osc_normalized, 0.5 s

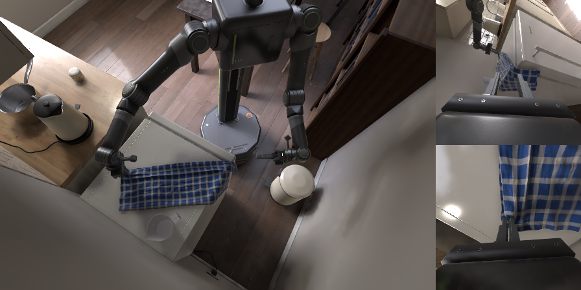R 412 -695 39, 0 0 -100, 100 -2 0, 3. L 507 -45 57, -26 -95 -16, -21 22 -95, 37. Camera 836 -354 1103, -38 11 -92, 25 97 1

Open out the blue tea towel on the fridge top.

[-0.008, 0.036, -0.035, 0.000, 0.000, 0.000, 0.90, 0.003, 0.001, -0.002, 0.000, 0.000, 0.000, 0.33]
